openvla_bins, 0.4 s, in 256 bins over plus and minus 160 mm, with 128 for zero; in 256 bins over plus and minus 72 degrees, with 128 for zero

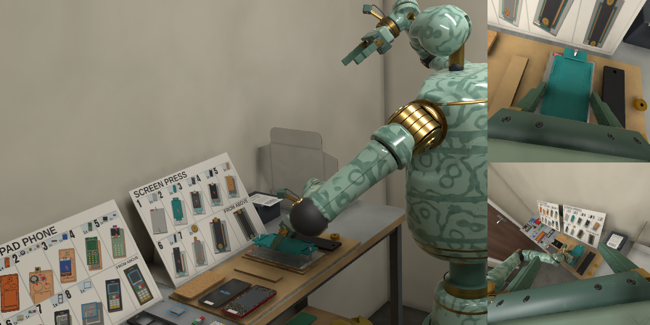R 315 -297 1893, -75 66 -2, -13 -12 98, 110. L 118 228 1917, -42 67 61, 63 -27 73, 83. Base. Camera 1705, -8 -95 -29

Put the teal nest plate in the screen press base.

128 128 128 128 128 128 255 128 132 131 128 128 128 175 128 128 128
